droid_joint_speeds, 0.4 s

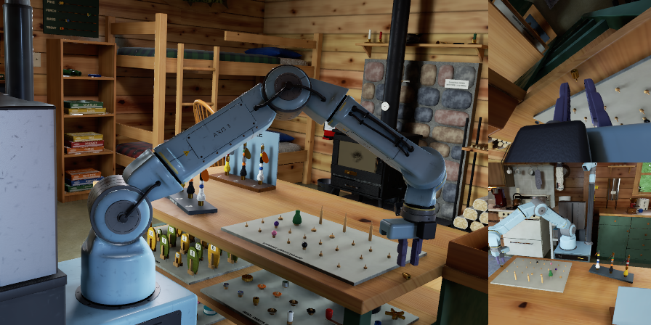R joints 23 49 -26 77 4 69 43, 548 -368 43, -1 0 -100, -91 42 1, 21. Torso joints 465. Base. Camera -427 -871 432, 67 72 -19, 74 -67 6

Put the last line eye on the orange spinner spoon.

[0.00, 0.00, 0.01, 0.02, 0.01, -0.03, -0.01, 0.71, 0.000, 0.000, 0.000, 0.000]
